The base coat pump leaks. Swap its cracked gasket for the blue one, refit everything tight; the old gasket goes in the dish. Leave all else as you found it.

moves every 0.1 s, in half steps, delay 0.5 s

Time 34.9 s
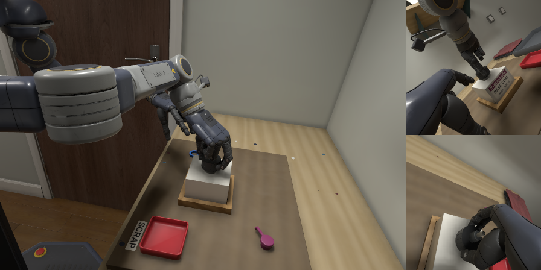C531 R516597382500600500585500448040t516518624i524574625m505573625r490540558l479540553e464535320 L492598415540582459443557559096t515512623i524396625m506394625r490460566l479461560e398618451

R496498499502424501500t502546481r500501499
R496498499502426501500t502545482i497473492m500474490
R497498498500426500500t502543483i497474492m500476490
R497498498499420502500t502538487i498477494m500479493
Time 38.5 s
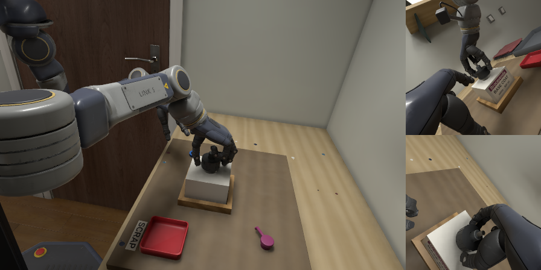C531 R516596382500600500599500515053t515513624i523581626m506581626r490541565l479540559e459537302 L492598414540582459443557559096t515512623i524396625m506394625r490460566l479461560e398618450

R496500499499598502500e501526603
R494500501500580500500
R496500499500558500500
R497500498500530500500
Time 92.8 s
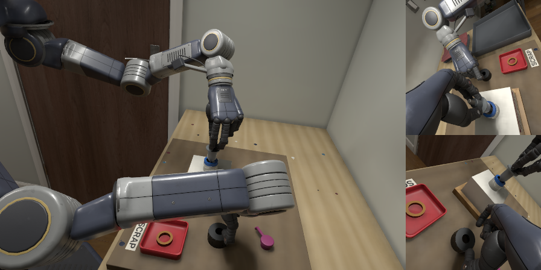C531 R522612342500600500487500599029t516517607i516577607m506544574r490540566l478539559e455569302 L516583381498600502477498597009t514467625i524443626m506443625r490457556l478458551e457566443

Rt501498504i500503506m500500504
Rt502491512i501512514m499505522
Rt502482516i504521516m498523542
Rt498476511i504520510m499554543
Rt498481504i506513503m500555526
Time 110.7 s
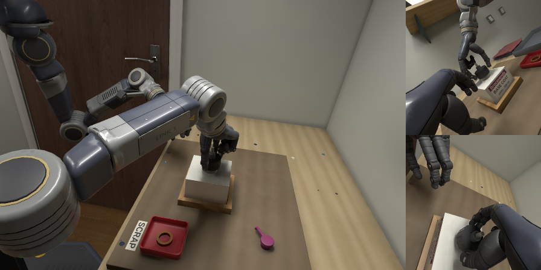C531 R516596381500600500542500591053t515513624i524581626m506580625r490540566l478539560e457556298 L492598414540582459443557559051t514486624i524421625m506421625r490460566l479461559e398618451

R498498499498448499500
R498498499500472500500
hold
R498500496
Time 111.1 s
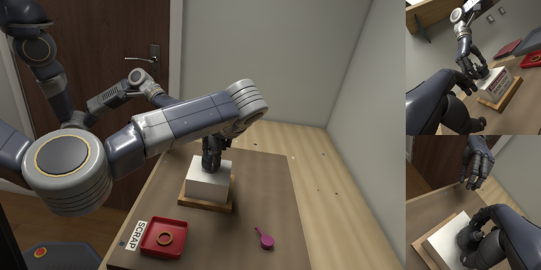C531 R516596382499600501475499597053t515513624i524581626m506580625r490540566l478539560e462556313 L492598414540582459443557559051t514486624i524421625m506421625r490460566l479461559e398618451

hold
Rt500506500i500494500m500494500
R497498498498502499500t500503500i500499500m500499500
R496498499498506499500t501519497i499491499m500492498r500500499l500500499
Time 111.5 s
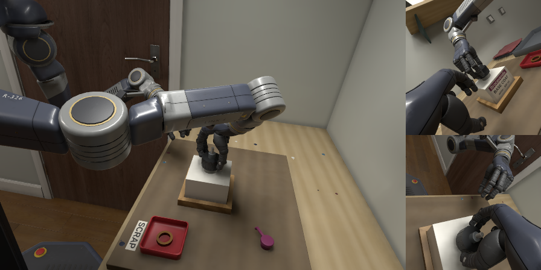C531 R516595382499600501445499583053t515513624i524581626m506580625r490540566l478539560e466550330 L492598415540582459443557559051t514486624i524421625m506421625r490460566l479461559e398618451

R497500498500508500500t503537489i498482496m499483494r500500497l501500497
R497500498500512500500t506551476i498472492m499474490
R497498500501526498500t507551475i498472492m499474490r500500497l501501497
R497498500501544498500t508553473i497469490m499471489r500500497
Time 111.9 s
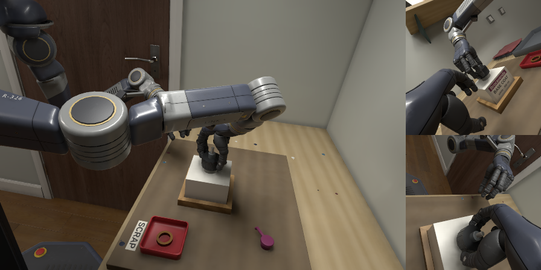C531 R516596382499600500445499584047t515515624i524578626m506578625r490540566l478539560e466550330 L492598414540582459443557559051t514486624i524421625m506421625r490460566l479461559e398618451

R497498500500566500500t508552473l500500498e480524416
R498500499500584500500t508548477i496472492m500474491r500500497l500500498
R498500499501592498500t506543482i496476494m501478493l500500498e470512413
R498500499503592500500t504536487i497480495m501482494r500501497l500501498
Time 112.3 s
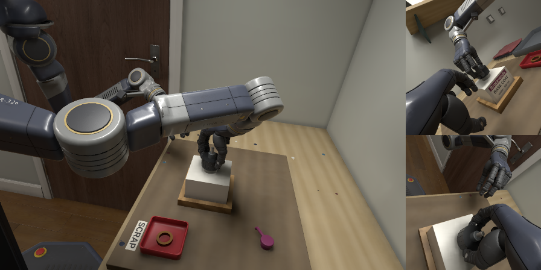C531 R516596381500600499453500588040t514521624i524576625m506576624r490540563l479539557e465551327 L492598414540582459443557559051t514486624i524421625m506421625r490460566l479461559e398618451

R498500499502588501500t503529491i497483496m501485495l500501498
R500500500502584501500t502525493i498485497m501487496l500501498e490468470
R500500500500582500500t502524494m501488497r499501499e498468489
R497500500500582500500t502526493m500487496l500501499
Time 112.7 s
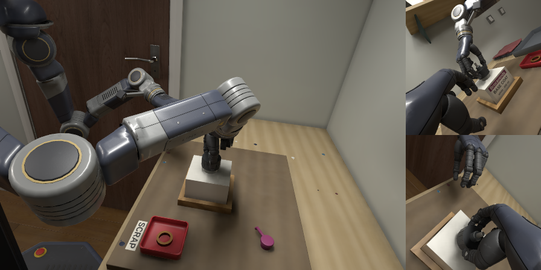C531 R516596381500600499495501600039t515521624i525575625m504575625r490540560l479540554e461556309 L492598414540582459443557559051t514486624i524421625m506421625r490460566l479461559e398618451

R498500499500582500500t502532490i497483496m500485495r500501499
R498500499500588500500t503537487i497480495m499482494r500501499
R498500499500594500500t504543483i497477494m499479493r500501499e524476558
R500500500500598500500t504544482i497476493m499478492
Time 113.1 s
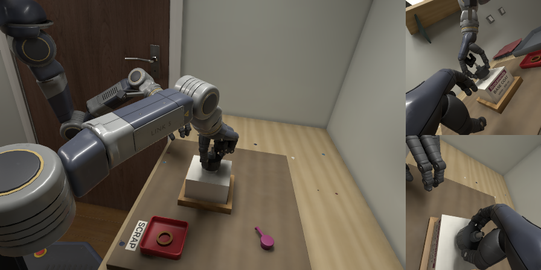C531 R516596382500600500565500576040t516520624i524576625m506575625r490541557l478541552e457553297 L492598414540582459443557559051t514486624i524421625m506421625r490460566l479461559e398618451

R501500498500602500500t504543482m500479492e528492590
R500500497501602498500t504542483i498477494m500480493
R500500497500602500500t504540485i498479495m500482494e516502599
R500500497500602500500t504538486i498481495m500483494
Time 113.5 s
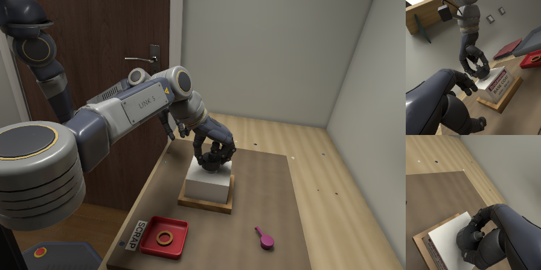C531 R516596382500600500598500522040t515520624i524576625m506575625r490542556l478542551e459547301 L492598414540582459443557559051t514486624i524421625m506421625r490460566l479461559e398618451

R500500497498602499500t504535488i497482496m500484495
R500500497500588500500t504532490i498484497m499486496e495504591
R498500496500568500500t505530491i498485497m499487496
R498500496500542500500t505529492i498486497
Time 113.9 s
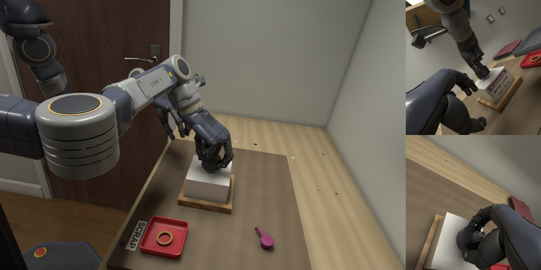C531 R516596382500600501586500448040t514520624i524575625m506574625r490543556l478542551e465545319 L492598415540582459443557559051t514486624i524421625m506421625r490460566l479461559e398618451

Rt504528492m500488496
R498500496500502500500t504530492m500487496
Rt504532491i498484497m500486496
Rt504531491i498485497m500487496
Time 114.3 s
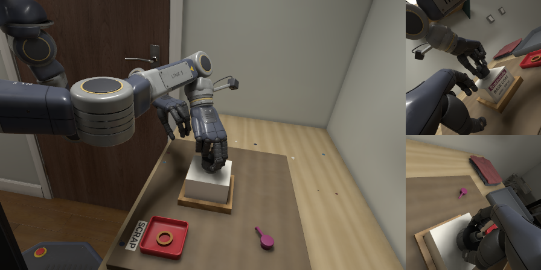C531 R516596382500600500538500407040t514519624i524575625m506575625r490543556l478542551e465546340 L492598415540582459443557559051t514486624i524421625m506421625r490460566l479461559e398618451

R498500496500498500500t501514498i499493499m500494499
R498500496500496500500t500499500i500501500m500501500
R498500496500480500500t500499500i500502500m500502500
R498500499500462500500t500498500i500503500m500503500
R498500499500436500500t500497500i500504500m500504500e508490439
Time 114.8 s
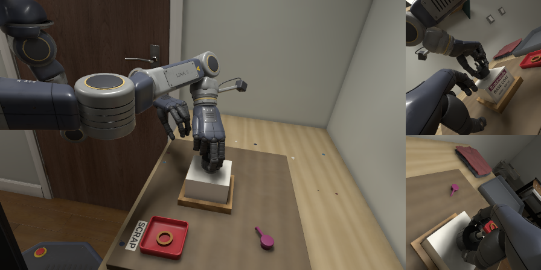C531 R516596382500600500520500402040t515519624i524575625m506574625r490543556l478542551e464547346 L492598415540582459443557559051t514486624i524421625m506421625r490460566l479461559e398618451

R498498499500414500500t500494500i500505500m500506500r500498502l500499501
R497498498500402500500t500496500i500503500m500503500r500498506l501498505
R497498498502400501500t500499500i500501500r500500505l500499503e492498397
R497498498502400501500r500500503l501499505
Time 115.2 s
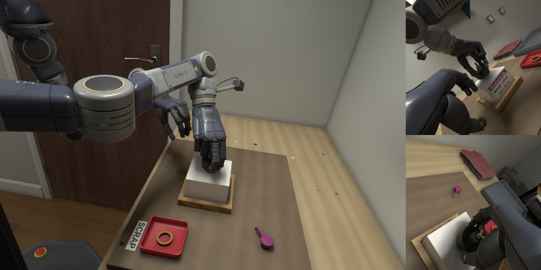C531 R516596382500600500526500403045t515516624i524576626m506576625r490543556l478542551e465547344 L492598415540582459443557559051t514486624i524421625m506421625r490460566l479461559e398618451

R497498500500398500500t500501500r500500502l500499504e478504405
R497500500500398500500t500501500r500500502
R497498500502400501500r500500502l500499502e471518424
R498498499503406500500r500500502e474512441
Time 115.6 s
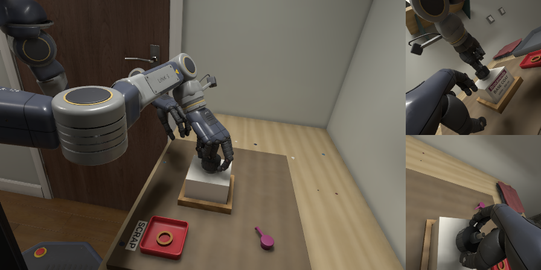C531 R516596382500600499576499436055t515511624i524581626m506581625r490541558l478541553e465545326 L492598414540582459443557559051t514486624i524421625m506421625r490460566l479461559e398618451

R500498500503414500500r500500502l501500501e481510461
R500498500502418501500r500500502
R500498500502420501500
R500498500503420500500r500499501
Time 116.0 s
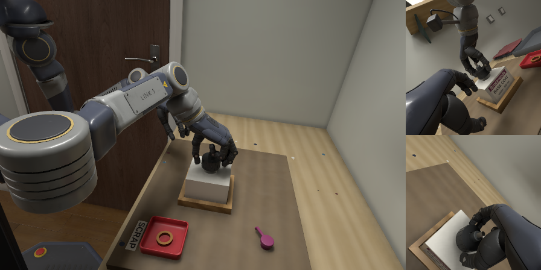C531 R516596381500600499599501517054t515512624i524581626m506581625r490541563l478539558e461546306 L492598414540582459443557559051t514486624i524421625m506421625r490460566l479461559e398618451

R497500500500414500500
R497500500498410499500e522512554
R499500502501408498500
R499498502501410498500
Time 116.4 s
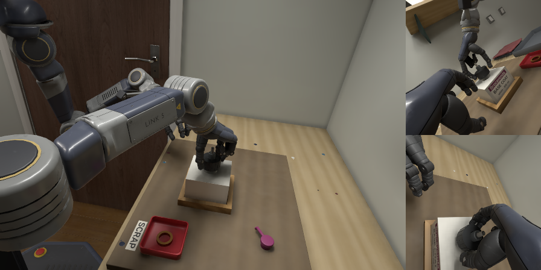C531 R516596381499600500567501574054t515512624i524581626m506581625r490541565l479539559e457549296 L492598414540582459443557559051t514486624i524421625m506421625r490460566l479461559e398618451

R497498500500416500500
R498498499498428499500
R497498500498446499500
R497498498500472500500
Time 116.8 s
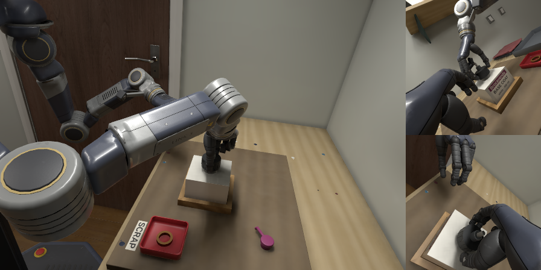C531 R516596381500600500508500600054t515512624i524581626m506581625r490540566l479539559e459556303 L492598414540582459443557559051t514486624i524421625m506421625r490460566l479461559e398618451

hold
hold
hold
hold
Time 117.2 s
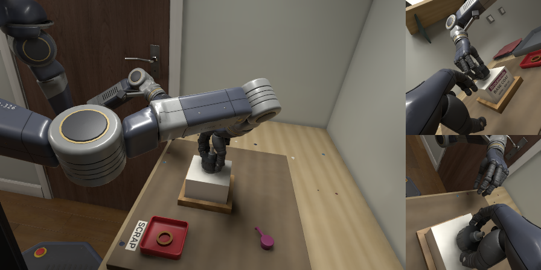C531 R516596382500600500451500587054t515512624i524581626m506581625r490540566l479539559e465552323 L492598414540582459443557559051t514486624i524421625m506421625r490460566l479461559e398618451

R497498500498502499500t500502500i500498500m500498500
R497498500498504499500t500510500i500490500m500490500
R497500498500506500500t500507500i500497500m500497500
R497500498500510500500t502525495i499488498m500489497r500501498l500500498
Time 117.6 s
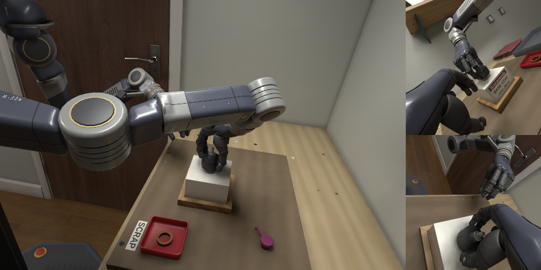C531 R516596382499600500445499583054t515512624i524581626m506581625r490540566l479539559e466550330 L492598414540582459443557559051t514486624i524421625m506421625r490460566l479461559e398618451

R497500498500524500500t505543483i498479494m500480492r500500497e495508459
R497500498501540498500t507553473i497471491m499472488r500500497l501500497
R496500499501562498500m499473489r500500497
R497498500500582500500t507553473i496469490m499470488r500500497l501501498e474520407
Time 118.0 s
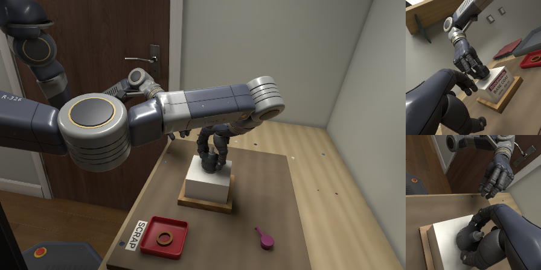C531 R516596382500600500447500585044t515517625i524576626m506576626r490540566l479539559e465550329 L492598414540582459443557559051t514486624i524421625m506421625r490460566l479461559e398618451

R497498500500590500500t506548477i497472491m500473489r500500497l500500498
R500500500500592500500t505542483i497476494m500477493r500500497l500500498
R500500500503590500500t503535488i498481496m500481495l500500498e479484447
R498498499501584498500t502529491i498484497m500484496r500501497l500501498
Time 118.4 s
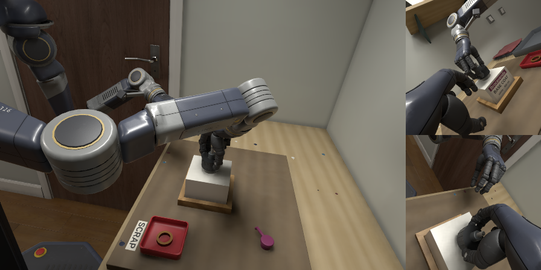C531 R516596381500600500468500595039t515521624i524575625m506576625r490540563l479539557e464553320 L492598414540582459443557559051t514486624i524421625m506421625r490460566l479461559e398618451

R500500500500580500500t501524493i498486497m500487496l500501498
R500500500502580501500t501520495i498488498m500488497l500501498
R500500500500580500500i498488498m499488497r499501499
R498500499500584500500l500501499
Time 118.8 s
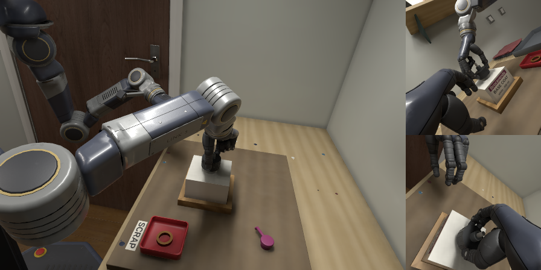C531 R516596381500600499535501594040t516521624i524575625m506576625r490540559l479540554e458555301 L492598414540582459443557559051t514486624i524421625m506421625r490460566l479461559e398618451

R498500499500592500500t502527493i498486497m500486496r499501499
R498500499500598500500t502532491i498484497m500484495r500502499
R500500497500600500500t503534489i498482496m500483494e529488589
R501500498500602500500
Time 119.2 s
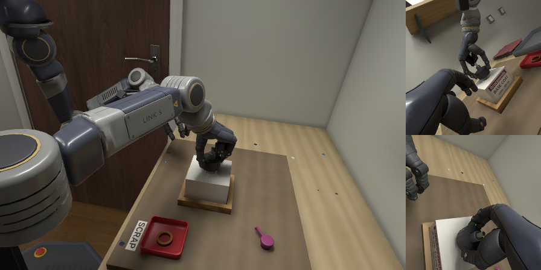C531 R516596382500600500582500557041t516519624i524575625m506576625r491541557l479541551e457548296 L492598414540582459443557559051t514486624i524421625m506421625r490460566l479461559e398618451

R500500497500602500500t503538487i497481495m499481494e520502604
R500500497500602500500t504542484i497480494m499480493
R500500497500602500500t505544482i497479494m499479492
R498498496500594500500t505542484i497481495m499481493e498508598 Le502502501
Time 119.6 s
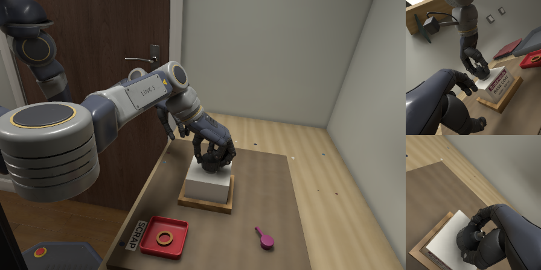C531 R516596382500600500600500500041t516519624i525575625m507575625r490542556l478542551e461544307 L492598414540582459443557559051t514486624i524421625m506421625r490460566l479461559e398618451

R498500496500576500500t505539487i497483496m499482494
R498500496500550500500t504536488i497484496m499484494
R496498495500522500500t504532491i498486497m500485496 L498498496500500500500
Rt503526494i498489498m500489497
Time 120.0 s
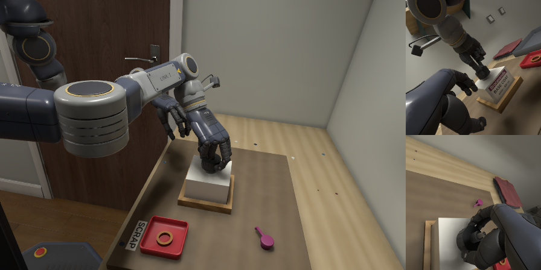C531 R516596382500600500564500423040t515519624i525573625m506574625r490543556l478542551e466544328 L492598415540582459443557559051t514486624i524421625m506421625r490460566l479461559e398617451

Rt502523494i499490498m500490497
R498500496t502524494
Rt501514498i499494499m500494499
R498498496500496500500t500501500i500499500m500499500 L498498499
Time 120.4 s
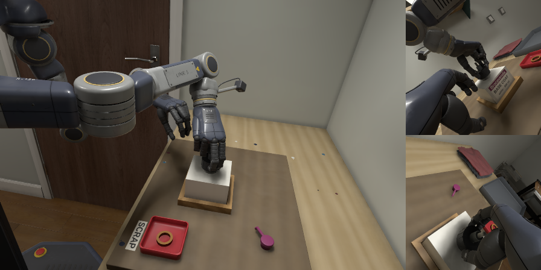C531 R516596382500600500520500402040t515519624i524574625m506574625r490543556l478542551e465545345 L492598415540582459443557559051t514486624i524421625m506421625r490460566l479461559e398617451

R498500496500484500500t500499500i500501500m500501500
R498500499500466500500t500498500i500503500m500503500
R498500499500444500500t500498500i500504500m500504500e506492448 Le502502501
R498498499500420500500t499493500i500507500m500507500r500499502l500499501
R497498498500404500500t499496500i500504500m500504500r500498504l500499504e502488407
R497498498502400501500t499499500r500497505l500499503 Le502500504
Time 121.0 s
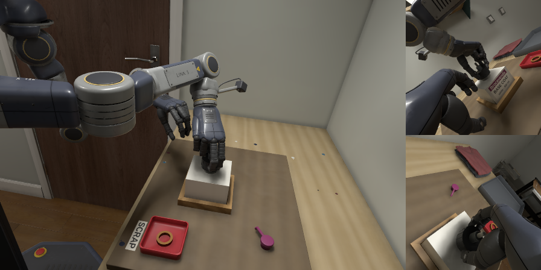C531 R516596382500600500520500402043t516517625i524574625m506574625r490543556l478542551e464545345 L492598414540582459443557559051t514486624i524421625m506421625r490460566l479461559e398617451

R496498499502400501500r500499506l501499505e486496401
R497500500500400500500t500502500l500500503
R498498499500400500500r500500504l500500503e473504408
R498498499502402501500
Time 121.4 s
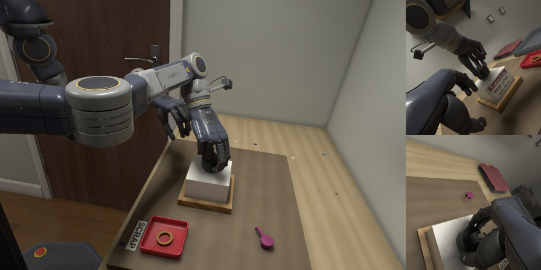C531 R516597382500600500558499419052t516513625i524579625m506579625r490543556l478541551e466544334 L492598414540582459443557559051t514486624i524421625m506421625r490460566l479461559e398618451

R500498500503406500500e473512435 Le503500502
R499498502503414500500r500500501l501500501
R500498500503420500500e486526472
R500498500502422501500
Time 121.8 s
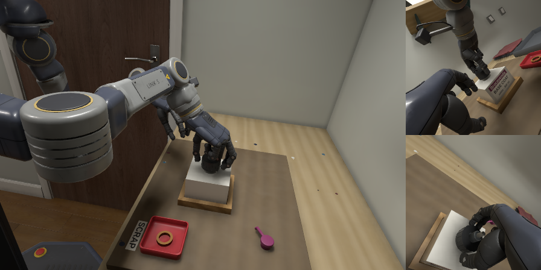C531 R516597382500600499598500482055t515512625i524581625m506581625r490541563l478540556e463543312 L492598414540582459443557559051t514486624i524421625m506421625r490460566l479461559e398617451

R500498500500424500500l500499501
R498500499500422500500
R498500499500414500500
R497500500500408500500e525514563
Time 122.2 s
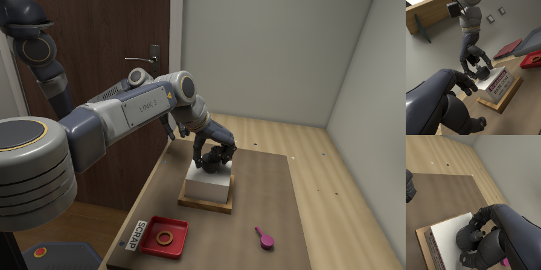C531 R516597381500600499590500544054t515512625i524581625m506581625r490540565l478540558e457545298 L492598414540582459443557559051t514486624i524421625m506421625r490460566l479461559e398618452

R499500502501408498500
R499498502501412498500
R497498500500420500500
R497498500498434499500
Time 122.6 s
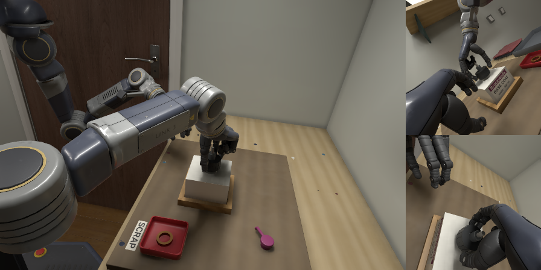C531 R516596381499600500543500590054t515512625i524581625m506581625r490540566l479539559e457553298 L492598414540582459443557559051t514486624i524421625m506421625r490460566l479461559e398618451

R496498499498456499500
hold
hold
hold
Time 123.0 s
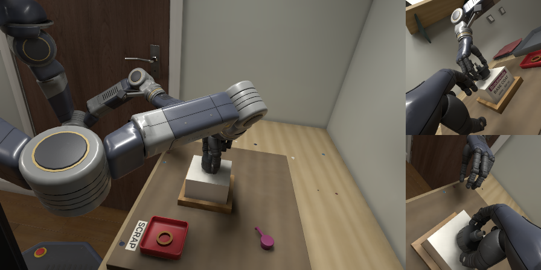C531 R516597382499600500476499597054t515512625i524581625m506581625r490540566l478539559e463554315 L492598414540582459443557559051t514486624i524421625m506421625r490460566l479461559e398618451

hold
hold
R498498499501502498500t500505500i499495500m500495500
R498498499501504498500t500507500i500493500m501492500
